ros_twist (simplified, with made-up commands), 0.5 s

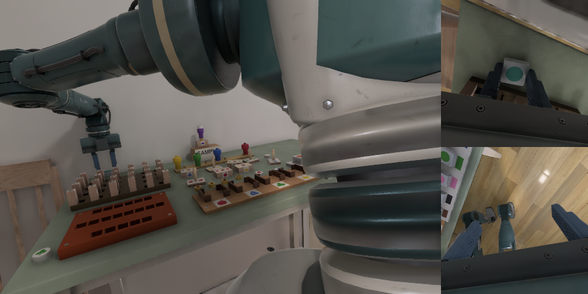R 384 -271 235, 0 0 -100, 0 -100 0, 110. L 238 700 31, 0 0 -100, 81 -59 0, 36. Base. Camera -239 80 211, 91 37 -20, 36 -93 -10

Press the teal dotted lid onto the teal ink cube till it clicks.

right_twist: {linear: {x: 0.000, y: 0.000, z: 0.000}, angular: {x: 0.00, y: 0.00, z: 0.00}}
right_gripper: {position: 0.110}
left_twist: {linear: {x: 0.023, y: -0.056, z: 0.120}, angular: {x: 0.00, y: 0.00, z: -0.01}}
left_gripper: {position: 0.027}
cmd_vel: {linear: {x: 0.000, y: 0.000}, angular: {z: 0.000}}
